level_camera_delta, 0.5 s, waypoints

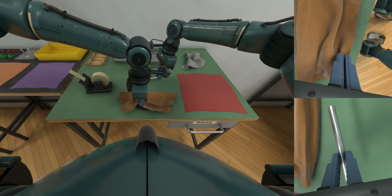R 61 339 434, -25 97 -7, -24 1 97, 11. L -22 340 264, 0 100 1, -1 1 -100, 1. Base. Head 0 50. Camera 1227, 0 77 64, 100 0 0

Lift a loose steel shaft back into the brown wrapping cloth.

R619481434500522500489 L497432554500501482499 E501500
